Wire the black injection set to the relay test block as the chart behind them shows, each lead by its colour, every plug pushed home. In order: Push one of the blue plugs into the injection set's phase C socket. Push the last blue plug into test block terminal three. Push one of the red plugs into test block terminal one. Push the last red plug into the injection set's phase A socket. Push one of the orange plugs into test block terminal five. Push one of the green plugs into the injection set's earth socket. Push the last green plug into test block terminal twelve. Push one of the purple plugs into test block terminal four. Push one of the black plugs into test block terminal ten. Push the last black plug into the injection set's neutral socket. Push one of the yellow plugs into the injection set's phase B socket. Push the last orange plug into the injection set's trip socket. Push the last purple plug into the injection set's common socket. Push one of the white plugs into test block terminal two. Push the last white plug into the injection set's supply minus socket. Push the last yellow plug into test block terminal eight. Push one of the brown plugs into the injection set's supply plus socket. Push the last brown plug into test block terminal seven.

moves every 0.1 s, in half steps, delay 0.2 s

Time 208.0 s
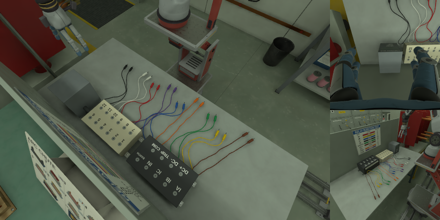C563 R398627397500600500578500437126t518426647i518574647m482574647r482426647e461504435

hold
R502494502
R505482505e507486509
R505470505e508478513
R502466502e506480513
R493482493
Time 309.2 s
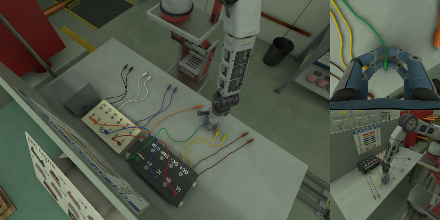C563 R558703337500600499496501600010t518489647i518514646m482515646r482489647e546554374

Rt500505500i500496500
Rt500505500
Ri500496501m500501501
Rt500505500
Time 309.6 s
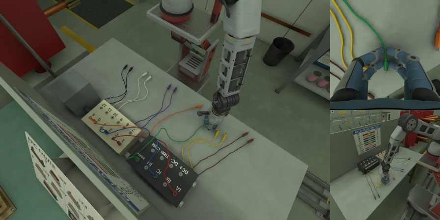C563 R558703337500600499496501600003t519492647i518511646m482516646r482489646e546554374

Rt500505500i500496500
Rt500506500i500495500
hold
Rt500507499i500494500
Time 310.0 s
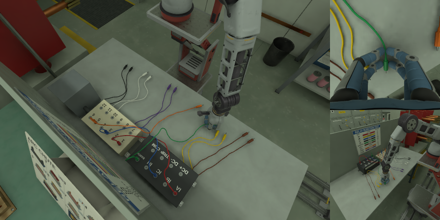C563 R558703337499600498496501600001t519493647i518510647m482516646r482488647e546554374

Rt500515492i500480490m500481492r500519491
Rt500528483i500463476m500463479r500536478
Rt500536473i500452461m500454466r500545465
R498524512i500454462m500456467r500542466
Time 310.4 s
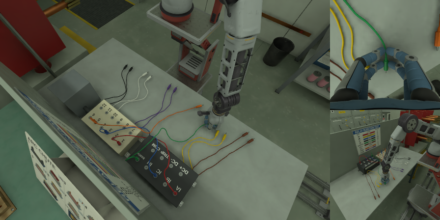C563 R558703337499600498496502600000t519494647i518509646m482513645r482492645e546554374

R496514512t499530479i500461469m500461474r500536474
R494500511t500527483i500465476m500466480r500533480
R486480512502502502500t500523486i500470481m500472485r500528484
R476458513502504502500t500521489i500475486m500477489r500523488
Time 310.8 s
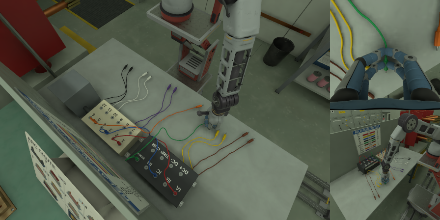C563 R558703338501600500496500600000t518495647i518505645m482510644r482493644e545553374

R459438516500510500500t500518490i500479489m500480491r500520490
R443432520498518500500t500520489i500477488m500479490r500521489
R440442522494528497500t500521488i500476486m500481490r500519489
R447456518492534497500t500523487i500475485m500480489r500520488
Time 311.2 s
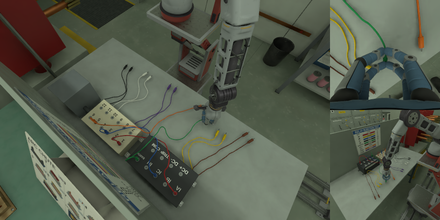C563 R552694340500600499502501600000t518494648i518505645m482507644r482497644e542546376

R451468517492538497500i500474484m500479488r500521487
R453470515490538497500t501524486i500473484m500478488r500522487
R453474515490538497500t501525485i500472483m500477487r500523486
R453476515492538497500i500471482m500476486r500524485
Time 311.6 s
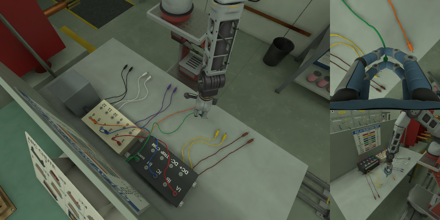C563 R539684344502600492530507595000t518494648i518505645m482507644r482497643e532532381

R453478515493538495500t500526484i500470481m500475485r500525484
R456478514491538495500t500527483i500469480m500474484r500526483
R456480514491538495500t501528482i500468479m500473483r500527482
R458482514491538495500t501529482i500467478m500472482r500528481
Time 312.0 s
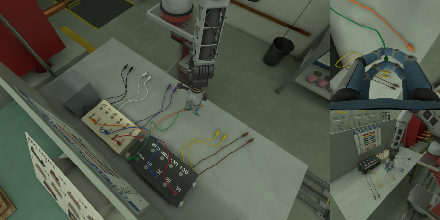C563 R530679347502599485555511583000t518494648i518505645m482507644r482497643e525526383

R456484514491536495500t501529481i500466477m500471481r500529480
R456484514491536495500t501530480i500465476m500470480r500529479
R458484512489538492500t501531479i500464474m500469479r500530478
R460486512489538492500m500468478r500531477
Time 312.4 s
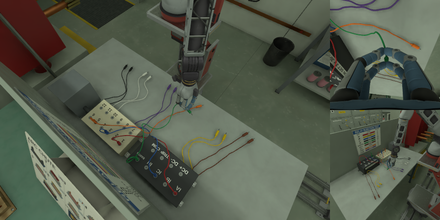C563 R521675350501598478575513565000t518494648i518505645m482507644r482497643e519522386

R458488512489538492500t501532478i500463472m500467477r500532476
R458486512491538493500t501533477i500462471m500466476r500533475
R460486510491536493500t501534476r500534474
R462488511489536492500i500461470m500465475r500534473
